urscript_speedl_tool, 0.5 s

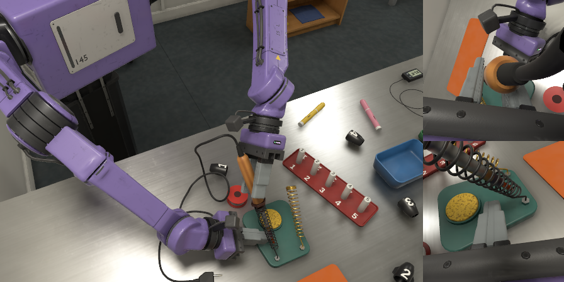R 114 790 342, 89 44 12, 14 -1 -99, 0. L 82 647 385, -17 67 -72, -49 58 65, 27. Base. Camera 822, -1 78 62, 100 1 0

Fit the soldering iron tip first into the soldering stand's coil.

speedl(in_tool([0.000, 0.000, 0.000, 0.00, 0.00, 0.00]), a=5) # right
rq_move(255) # right
speedl(in_tool([-0.003, 0.001, 0.007, 0.00, 0.00, 0.00]), a=5) # left
rq_move(255) # left
set_base([0.000, 0.000, 0.000])
